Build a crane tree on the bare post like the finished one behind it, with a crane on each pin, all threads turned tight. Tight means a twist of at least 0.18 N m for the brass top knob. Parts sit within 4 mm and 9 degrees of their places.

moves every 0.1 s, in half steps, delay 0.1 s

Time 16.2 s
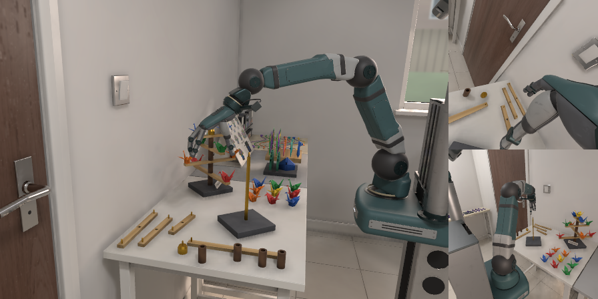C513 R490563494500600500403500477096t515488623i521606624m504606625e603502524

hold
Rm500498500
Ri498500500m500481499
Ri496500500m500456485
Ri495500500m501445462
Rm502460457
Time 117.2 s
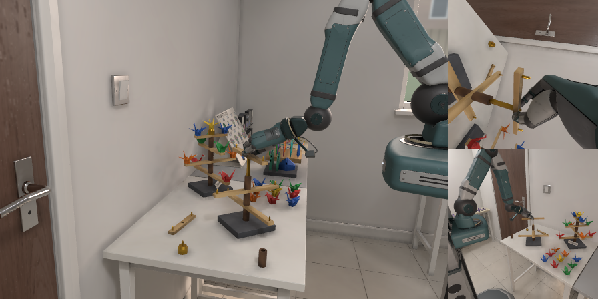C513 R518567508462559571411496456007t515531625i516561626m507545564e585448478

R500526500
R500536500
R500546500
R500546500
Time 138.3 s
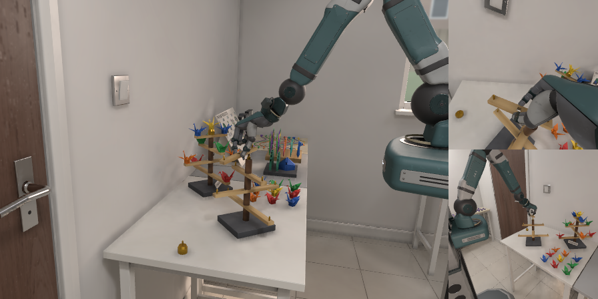C513 R510564502471592475434500575007t516531625i516561626m507544564e592444478

R499500504494508507500
R502490502
R502480500500502500500
R504478501
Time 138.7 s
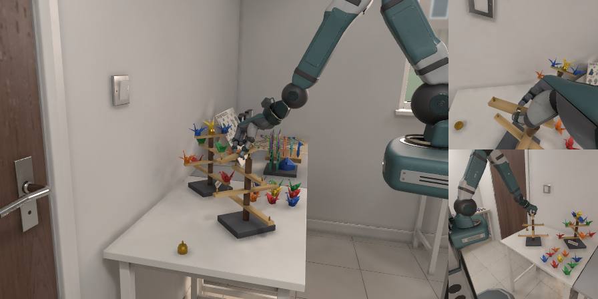C513 R509564503464589473440500580007t516531625i516561626m507544564e591444478

R507480506500502500500
R523488517500506500500
R537494527500510500500
R542498530500510500500
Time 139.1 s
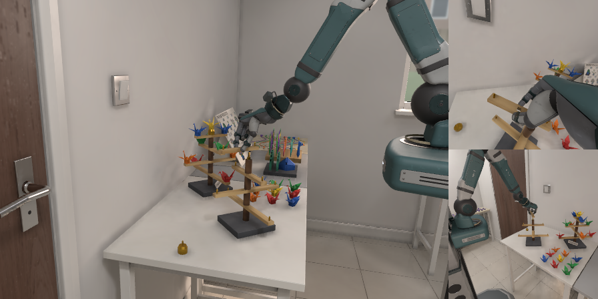C513 R511560505463589474442500582007t516531625i516561626m507544564e596442477

R535500526500508500500
R521500515
R509502506500502500500
R502500502
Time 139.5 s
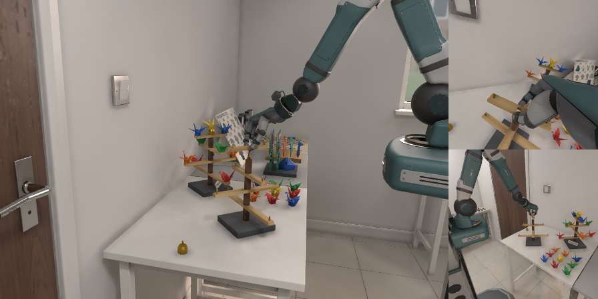C513 R518560509462589476447500585007t516531625i516561626m507544564e599441478

R500500502t502508498i500493498
R500500502
R500506502498502500500
R500514502
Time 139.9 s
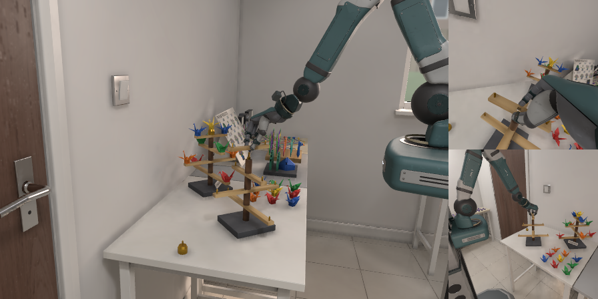C513 R518560510461589476447500585007t517531625i515561626m507544564e599441478

R500518502498502500500
R500520500
R502520500
R502522500
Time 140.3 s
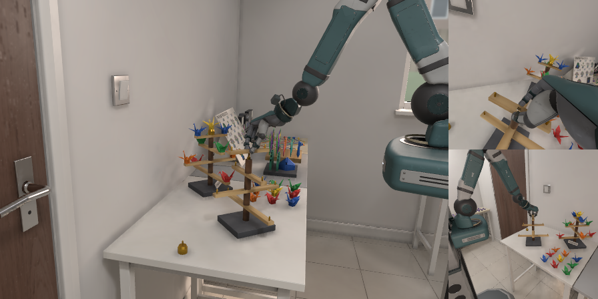C513 R518563510461589475448501586007t517531625i515561626m507544564e596442479

R500522500500502502500
R500520500
R500512500
hold
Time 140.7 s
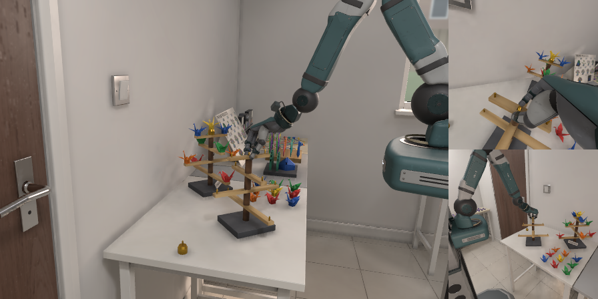C513 R518568510460588475449501586007t517531625i515561626m507544564e592444481

hold
Rt500506499i501495499
R500500500t500502500i500498500
Rt500499500i500501500
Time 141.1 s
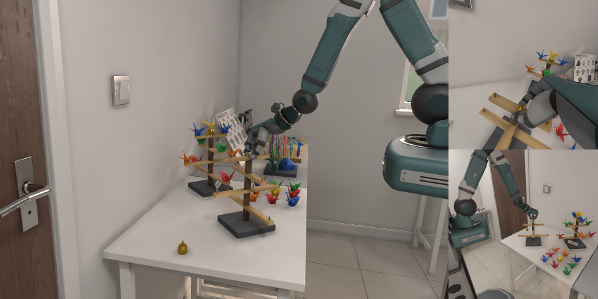C513 R518568510460588475449501586007t517531625i515561626m507544564e592445482

Rt500497500i500503500
Rt500495499i500505499
Rt500488499i500513499m500498503
Rt499491500i500510500m500499507
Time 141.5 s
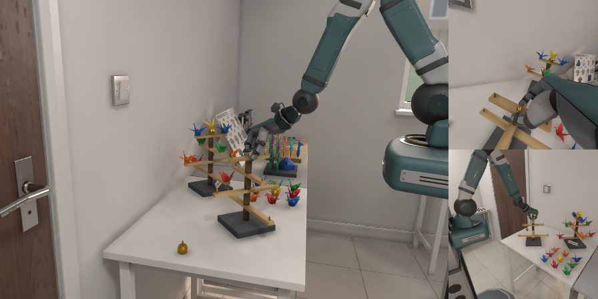C513 R518568510460588475449501586012t517528625i515565626m507544564e592445482

Rt499495500i500506500m500499507
Rt499499500m499501506
Rm499501504
hold
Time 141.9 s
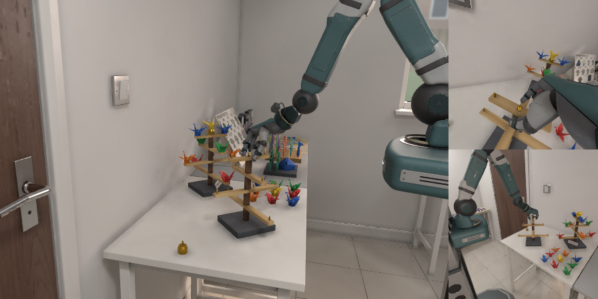C513 R518568510460588475449501586024t516519624i515574625m507543572e592445482

hold
R502496500
R507486504500502500500
R511474507
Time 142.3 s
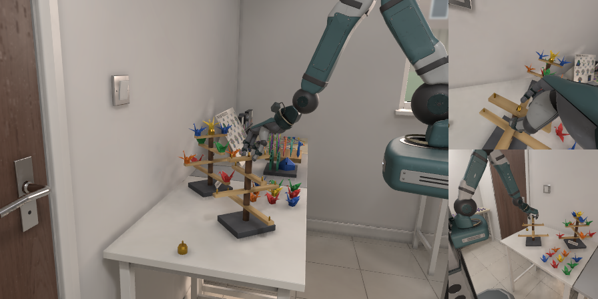C513 R519568510460588476449501586025t516519624i515574625m506543574e592445481

R511458507
R506450499503498497500
R482456480508484494500
R454468459512470491500
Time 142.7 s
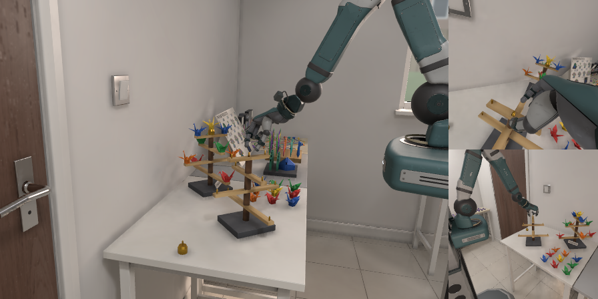C513 R520559510462589476448501586025t516519624i515574625m506543574e600441478

R431482441515460487500
R421492431515456487500
R416500426517454488500
R416508426517456488500
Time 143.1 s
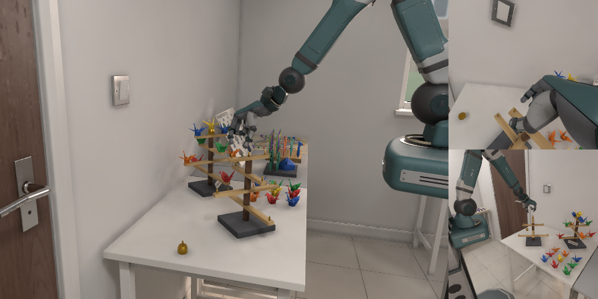C513 R507556499477595478426498567025t516519624i515574625m506543574e598441474

R418526426517456489500
R420546426518458492500
R428570430516462493500
R435590436513466495500
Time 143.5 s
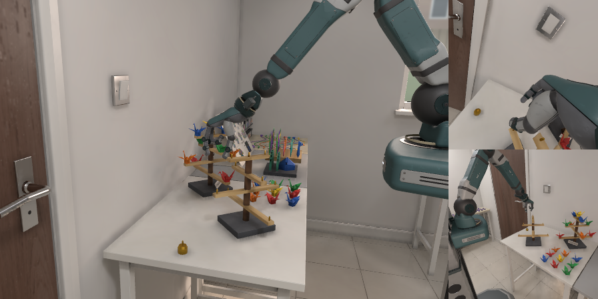C513 R491563485491598485409497540025t516519624i515574625m506543574e585447472

R441602443513470495500
R446608449511472496500
R453610454511476496500
R458612458509478498500
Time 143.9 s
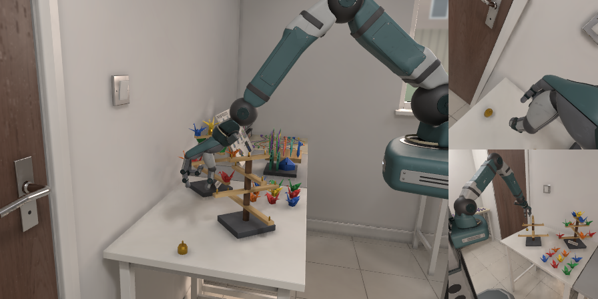C513 R479584474498600493402499520025t516519624i515574625m506543574e566462470

R463608463508482500500
R470600471506484499500
R480580479504490499500
R488560489502494500500
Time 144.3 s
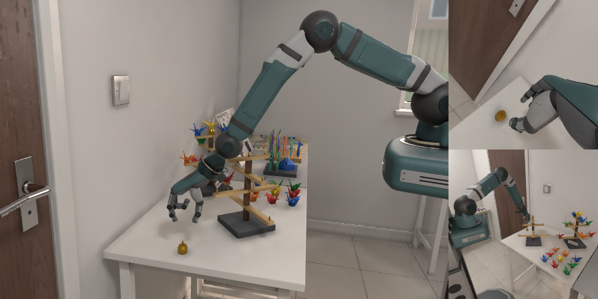C513 R472605467500600499400500507025t516519624i515574625m506543574e553480467

R495532495
R500512498
hold
hold
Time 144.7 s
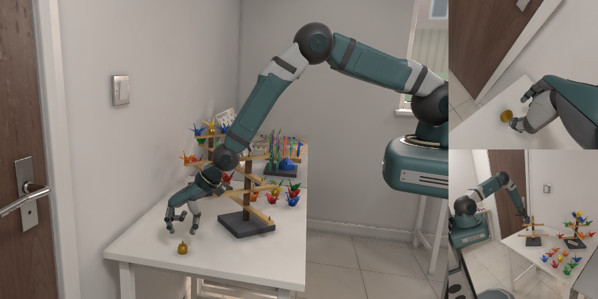C513 R471612466500600500400500505025t516519624i515574625m506543574e550487466

R500508500
R500520500
R500530500
R500534500
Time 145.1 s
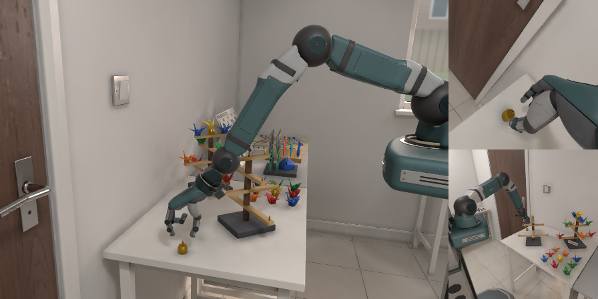C513 R471614466500600500400500505025t516519624i515574625m506543574e550488466

R500534502
R502534500
R500530500
R500524500
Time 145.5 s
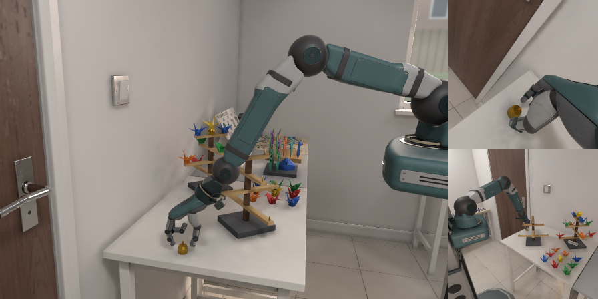C513 R471621466500600500400500505025t516519624i515574625m506543574e548494466

R500514500
hold
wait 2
Rt500505500i500495500
hold
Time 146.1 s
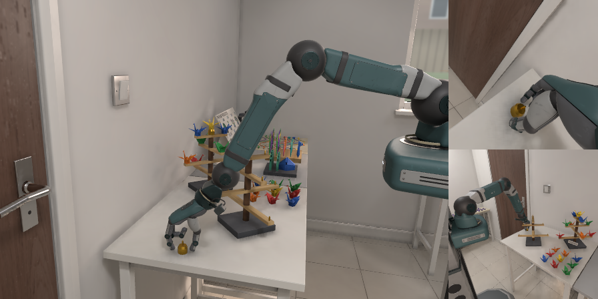C513 R471624466500600500400500505025t516519624i515574625m506543574e547497466

Ri500495500
Rt500504500i500495500
Ri500495500
Rt500504500i500495500
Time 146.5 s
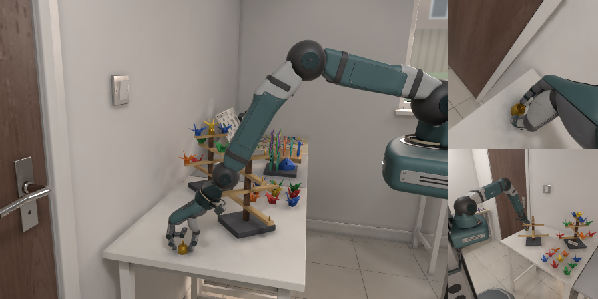C513 R471624466500600500400500505017t516524624i516569625m506543574e547497466

Rt500504500i500495500
Rt500501500i500498500
Rt500504499i501495498m500500499
Rt500509498i501491497m500500497
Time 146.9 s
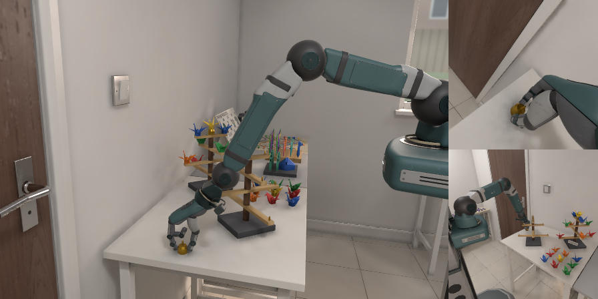C513 R471624466500600500400500505014t516526625i516566626m506543574e547497466

R500488502t500510497i501490497
R501466504t501511497i501490497m500500497
R498440518500502500500m500500497
R497424540500506500500m500500497
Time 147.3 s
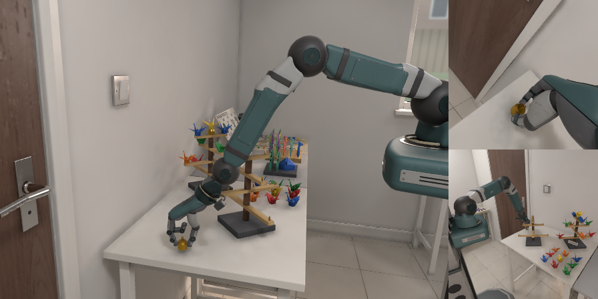C513 R471619467500600500400500505012t515527624i516564625m506544570e547494467

R493416566500512500500m500500497
R495418587500516500500
R495422601500518500500m500500497
R500426609500520498500
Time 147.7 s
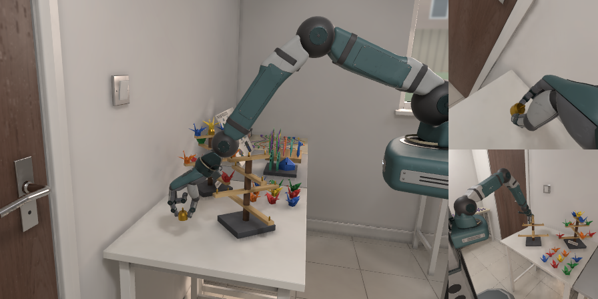C513 R469602481499600500401499515012t516527624i516564625m506544567e553482472

R510424611500520498500m500500497
R521422607500518500500
R540420593500518500500
R561416575500516500500m500501499
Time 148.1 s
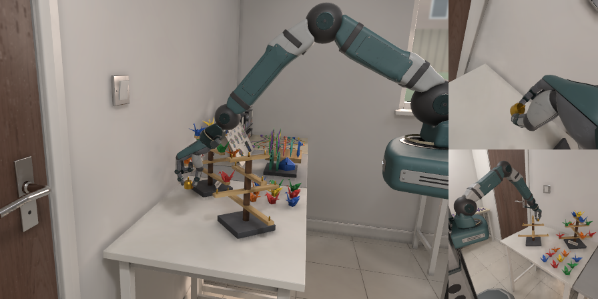C513 R472587503500600499404500528012t516527624i516564625m506544564e560473481

R580416553500514500500
R595420532500512500500
R608426514500510498500
R613432501500508498500
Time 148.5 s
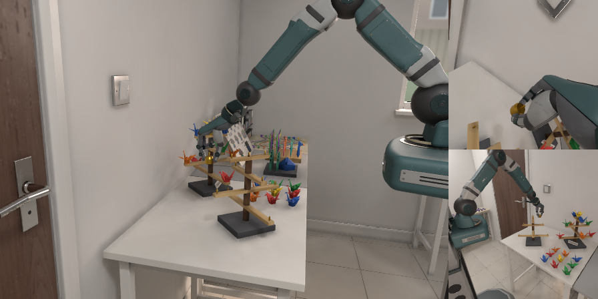C513 R489570512499600499407499537012t516527624i516564625m506545563e574457483

R612440493500506498500
R606452485500506498500
R587472487
R558496491498504498500
